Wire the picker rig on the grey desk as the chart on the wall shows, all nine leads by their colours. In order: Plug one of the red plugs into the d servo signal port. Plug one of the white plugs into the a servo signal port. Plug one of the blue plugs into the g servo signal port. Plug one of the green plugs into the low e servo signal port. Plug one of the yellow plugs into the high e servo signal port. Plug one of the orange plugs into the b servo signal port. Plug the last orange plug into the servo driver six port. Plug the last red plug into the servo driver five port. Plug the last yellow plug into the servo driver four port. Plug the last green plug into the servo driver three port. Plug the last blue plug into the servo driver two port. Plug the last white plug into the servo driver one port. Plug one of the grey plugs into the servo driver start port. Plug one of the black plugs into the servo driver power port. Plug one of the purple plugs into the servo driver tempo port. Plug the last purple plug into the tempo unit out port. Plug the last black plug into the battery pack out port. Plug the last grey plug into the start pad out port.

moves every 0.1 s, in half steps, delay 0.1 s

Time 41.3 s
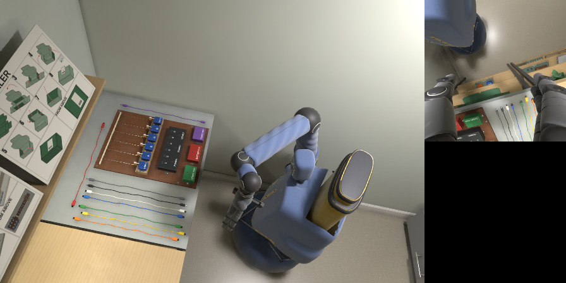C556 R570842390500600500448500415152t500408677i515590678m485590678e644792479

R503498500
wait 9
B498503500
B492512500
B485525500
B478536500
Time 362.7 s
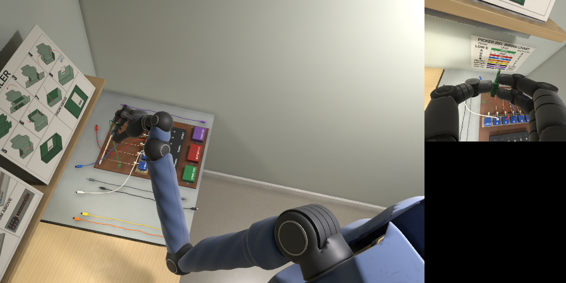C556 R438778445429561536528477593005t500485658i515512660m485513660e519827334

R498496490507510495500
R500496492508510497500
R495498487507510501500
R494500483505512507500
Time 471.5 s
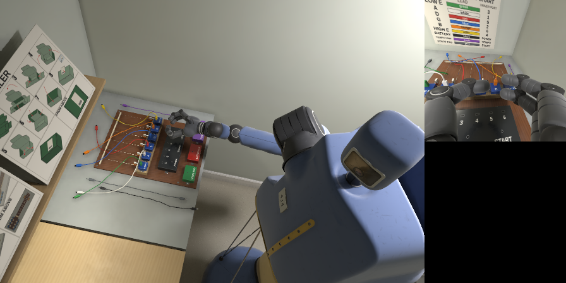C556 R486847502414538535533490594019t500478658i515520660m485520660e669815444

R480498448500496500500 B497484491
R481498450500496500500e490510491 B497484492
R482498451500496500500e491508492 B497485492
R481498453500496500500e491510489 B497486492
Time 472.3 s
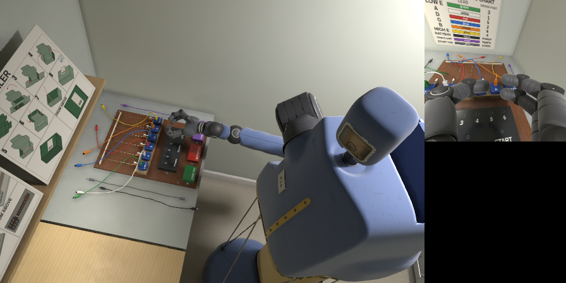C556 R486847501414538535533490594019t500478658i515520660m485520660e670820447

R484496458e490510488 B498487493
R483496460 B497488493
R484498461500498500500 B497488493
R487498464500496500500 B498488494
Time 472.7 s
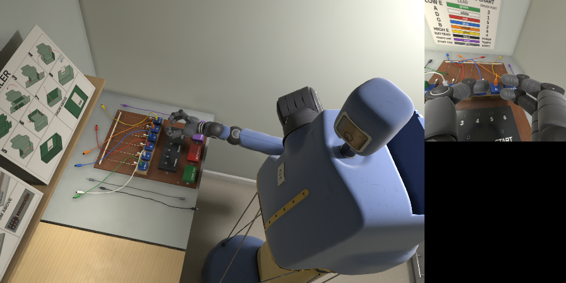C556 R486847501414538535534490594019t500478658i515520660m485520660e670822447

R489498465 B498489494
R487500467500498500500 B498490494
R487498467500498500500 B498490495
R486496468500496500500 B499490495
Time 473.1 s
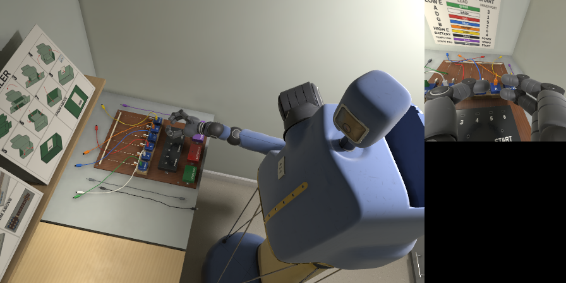C556 R487847501414538535534490594019t500478658i515520660m485520660e670825447

R489498471 B499491495
R489498474 B498492495
R492498473500498500500 B498492496
R493496475 B499493496
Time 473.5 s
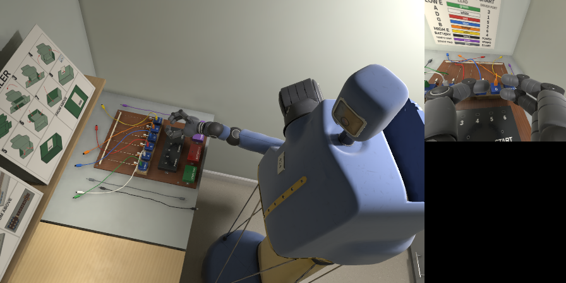C556 R486847502414538535533490594019t500478658i515520660m485520660e669826447

R493498478 B499494496
R491498481 B499494497
R494498483500498500500 B499495497
R495498485 B499495497
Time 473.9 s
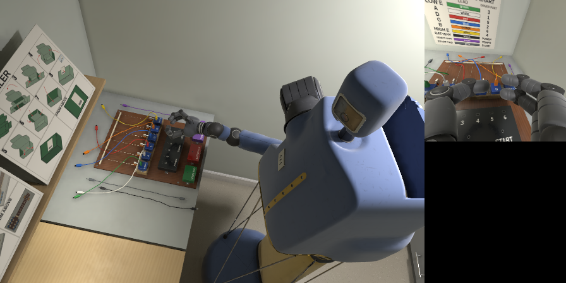C556 R486847501414538534533490594019t500478658i515520660m485520660e669827447

R497498486 B499496498
R497498489 B499497499
R495498490 B500497499
R497498492
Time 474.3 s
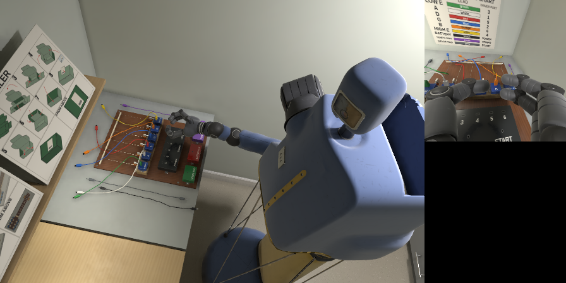C556 R487847501414538535533490594019t500478658i515520660m485520660e669827446

B500499499
R500498494
hold
hold
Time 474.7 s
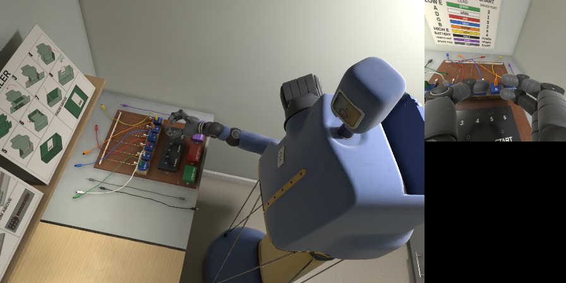C556 R486847501414538535534490594019t500478658i515520660m485520660e669828446

hold
R510476493495502506500
R511454485488504510500
R479446478484500515500
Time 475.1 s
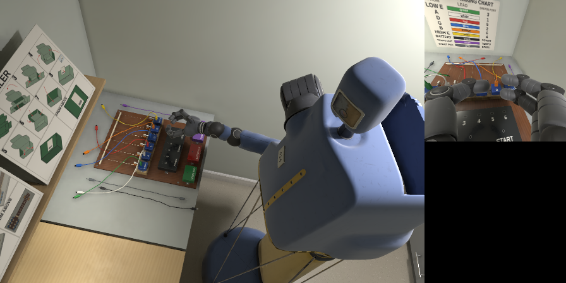C556 R488842500413536534535495594019t500478658i515520660m485520660e671827445

R437452471482496516500
R401468471475494518500
R384484472468494517500
R379494472464496516500
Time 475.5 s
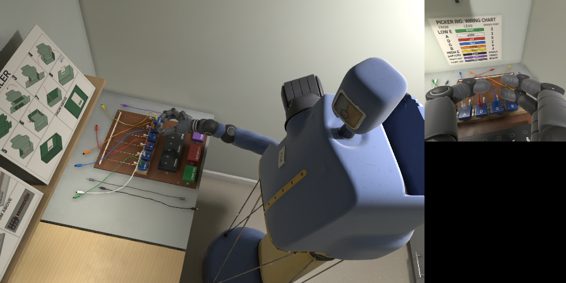C556 R469835494408531525531517593019t500478658i515520660m485520660e656834450

R380500471461500513500e386538523
R380504471456502509500e380536509
R381508472454506506500e372534494
R383514471452512496500e360530474
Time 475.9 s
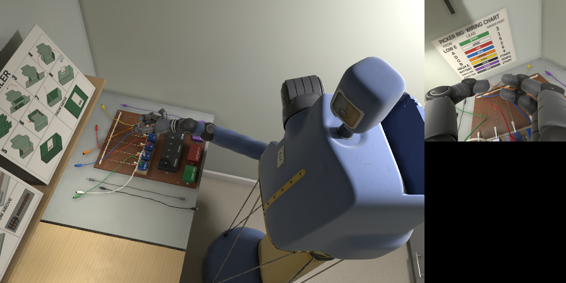C556 R443837489406530518531547583019t500478658i515520660m485520660e630842450

R384520472454518485500e347526459
R389522473455524478500e338516446
R397524473458530475500e338506437
R411522475461534475500e348496441
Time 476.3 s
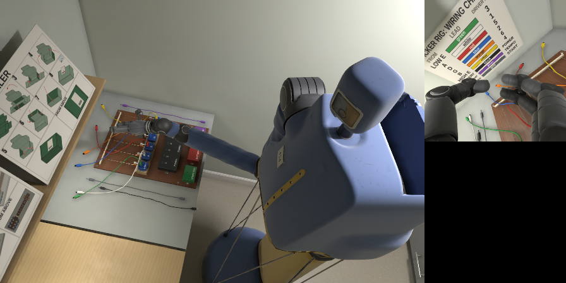C556 R419843484415548520550566556019t500478658i515520660m485520660e598846439

R421524476464538475500e358488459
R433526479464540475500e365482487
R438528481466542474500e368474517
R440532483469542472500e363466545
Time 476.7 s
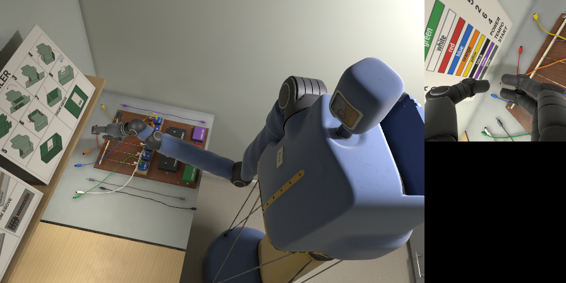C556 R403850480431567526572566521019t500478658i515520660m485520660e570842433

R439534484470542470500e355454560
R444538487469540469500e355444560
R450538489468540467500
R459540492469540466500
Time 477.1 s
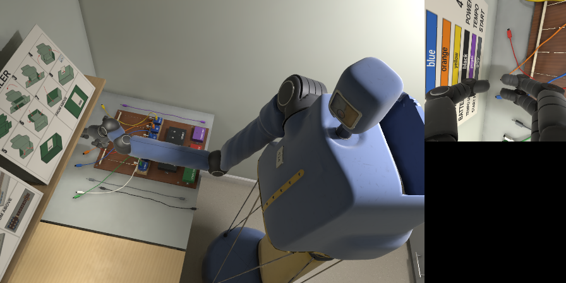C556 R391859477455586525585550483019t500478658i515520660m485520660e541832443

R463542493468538467500
R469548496468538470500
R474552495469538472500e379418472
R483554495473536473500e386414471
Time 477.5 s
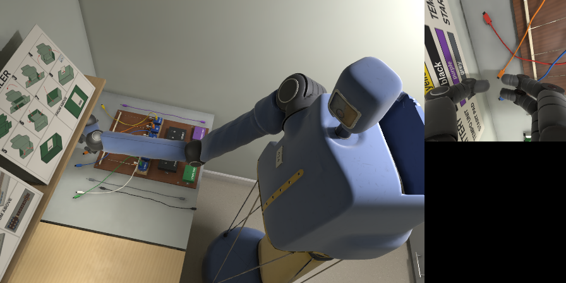C556 R385869477477596515584527453019t500478658i515520660m485520660e523821444

R488550495479532475500e396412472
R496542499485526478500e414420484
R500530497488518483500e430430490
R503518497494510489500e449446491
